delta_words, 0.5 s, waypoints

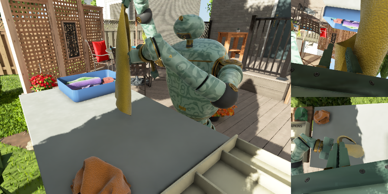R -82 -78 769, -26 84 -47, -81 8 58, 3. L -49 154 766, -42 41 81, -89 0 -45, 30. Base. Camera 1232, 0 39 92, 100 -1 0

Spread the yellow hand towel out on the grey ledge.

R right 0 tipaway 0 close 3 L right 0 B500500500
